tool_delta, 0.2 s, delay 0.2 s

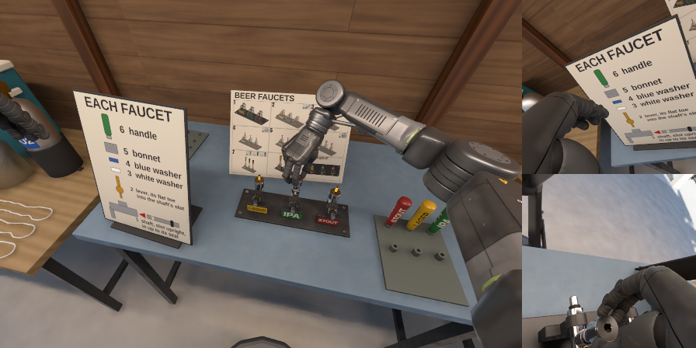R 106 455 431, -2 100 -3, -75 -3 -67, 21, tips 15 30 124, 24 65 125, 6 67 125, -10 43 56, -22 42 51. L -323 196 220, 0 100 0, 16 0 -99, 96, tips 15 12 123, 21 -106 124, 4 -106 125, -13 -107 122, -28 -104 102. Base. Head -9 45. Camera 619, 0 71 70, 100 0 0

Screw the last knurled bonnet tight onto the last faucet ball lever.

R500499525500500500485t501514496i499493498m501493497r500499501l501499501 L500500500 B500500500
